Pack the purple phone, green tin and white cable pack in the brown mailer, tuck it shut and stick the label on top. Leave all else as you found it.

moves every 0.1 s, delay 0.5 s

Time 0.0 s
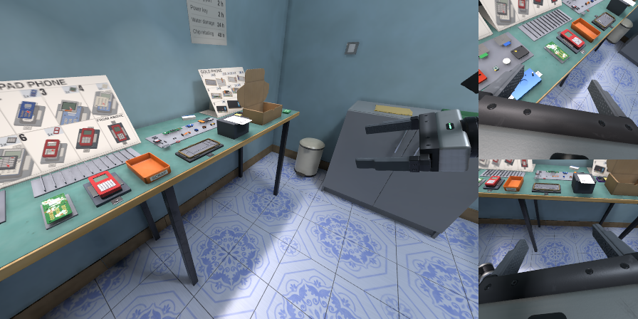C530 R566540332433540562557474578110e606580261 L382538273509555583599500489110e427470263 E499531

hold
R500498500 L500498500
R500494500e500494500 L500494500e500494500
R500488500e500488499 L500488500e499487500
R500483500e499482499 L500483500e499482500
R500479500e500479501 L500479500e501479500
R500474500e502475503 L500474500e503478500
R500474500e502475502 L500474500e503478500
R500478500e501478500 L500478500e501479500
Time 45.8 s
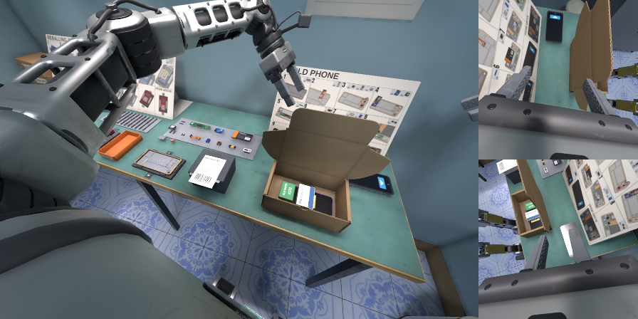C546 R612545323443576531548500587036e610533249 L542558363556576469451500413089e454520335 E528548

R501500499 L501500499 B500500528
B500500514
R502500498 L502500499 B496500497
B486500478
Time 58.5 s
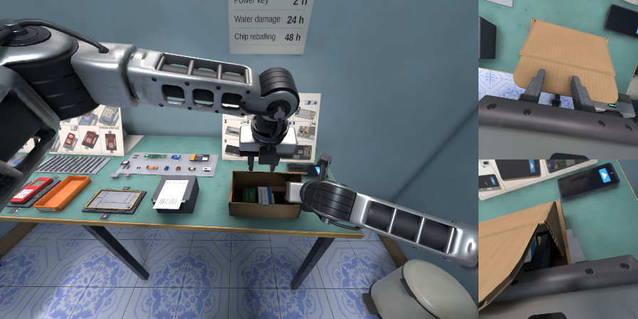C538 R546601339503568573600503493028e609567267 L515574333502595531600500494044e443512308 E503539

R524498520498482501500 L500518487
R517499529498483502500 L500525484
R512500534498483502493 L500528482
R506500536497482502500 L500529483
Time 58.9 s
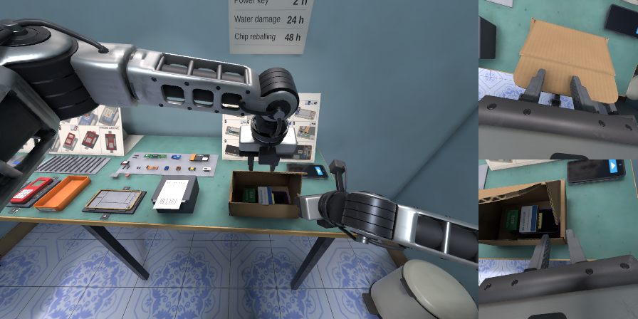C538 R548598325490573567599500514028e618560258 L515574333502595531600500494044e443512308 E503539

R500500536497482502488e489501528 L499530485
R492499536497483503500 L499530487
R486498537496483503495 L500530489e506511502
R478498534495483503500 L500527492
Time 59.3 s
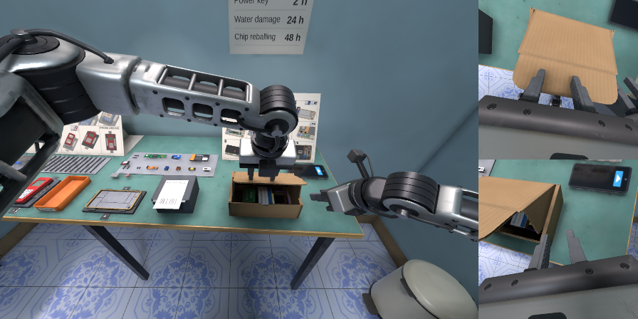C538 R558597332473575560592502540028e625549249 L515580329502595531600500494044e443514308 E503539

R471499531494483503495 L499523495
R462501524494484502500 L499515497
R455504516494486501500 L500506498
R452507509494488500500 L500501499
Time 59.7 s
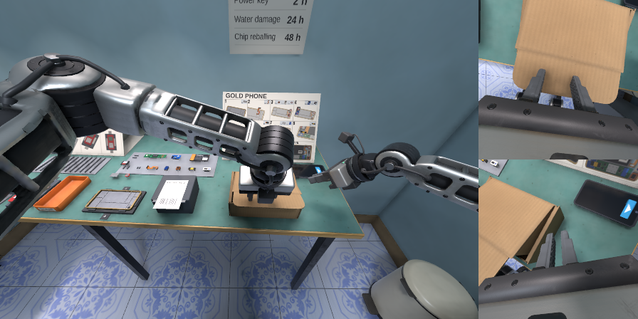C538 R559597348456576547578508562012e620550260 L515593322502595531600500494044e445520310 E503539

R451507505494489500500
R458506502495492499500
R469504501496494499500
R484503501
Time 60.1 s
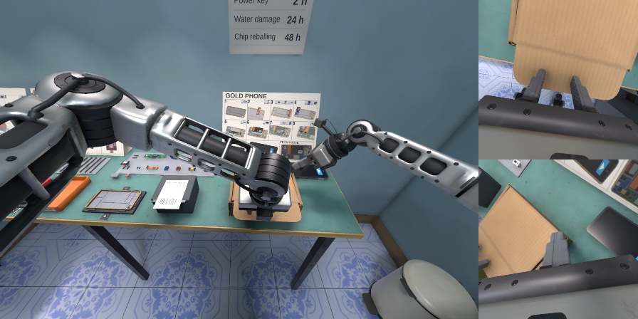C538 R546597361442577527560518578000e605554280 L515603320502595531600500494044e447524310 E503539

R494501501499499500500
hold
hold
hold
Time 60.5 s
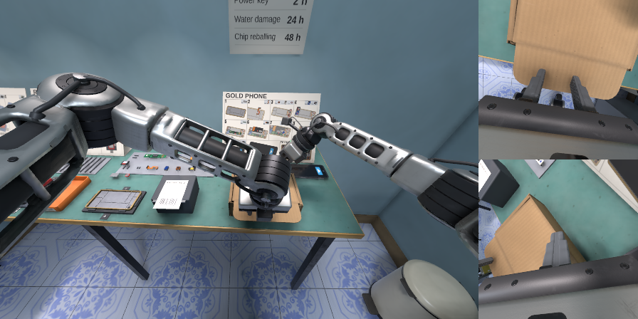C538 R526599364439579510546525585000e588554292 L515603319502595531600500494044e447525310 E503539

hold
L500500501
R501500501
hold
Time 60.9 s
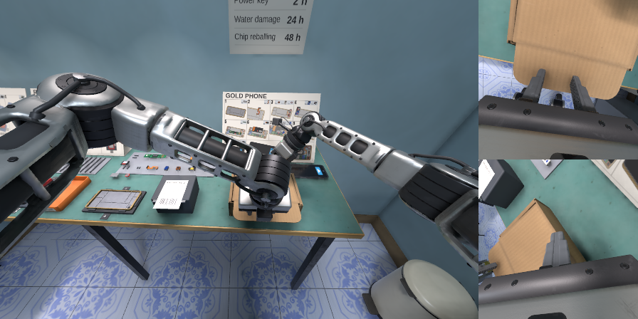C538 R521600364439579506543527586000e583554295 L515603319502595531600500494044e447525310 E503539

L500501501
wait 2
R495507501
R491513501
R492515500
R497513500 L500501499
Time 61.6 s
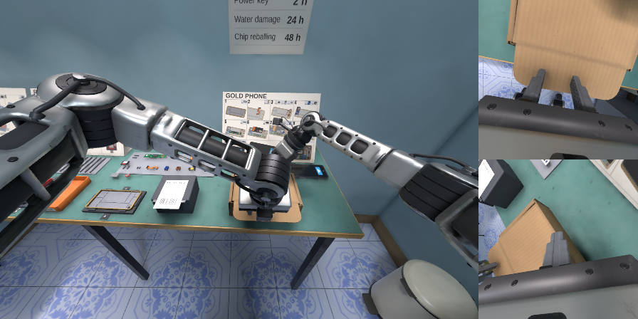C538 R522600365439579506543527586000e583554295 L515603320502595531600500494044e447525310 E503539

R500508500 L500509495499500500500
L500517491497500500500
L499521488496500500500
L499521487496500500500
L499522490495500500500
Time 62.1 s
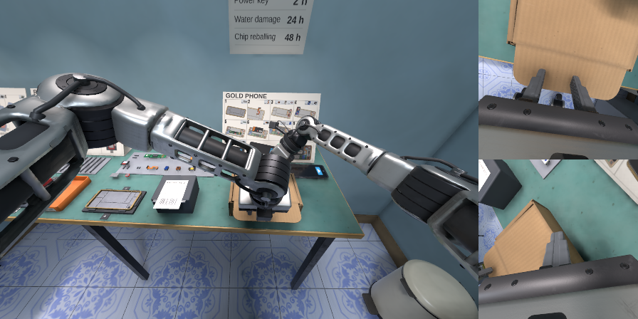C538 R519604365439579506543527586000e580556295 L515603320502595531600500494044e447525310 E503539

L500523495494500500500
L500522502494500501500
L500519507495500501500
L500512512497500500500
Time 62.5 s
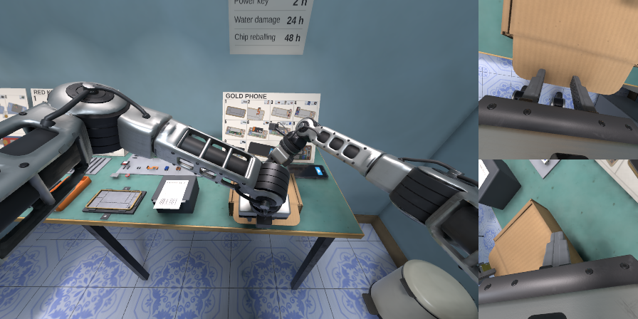C538 R519605365438579506543527586000e580556295 L514608317502596528600500494044e447528311 E503539

L500505514
L500496517
L501486518
L501476517
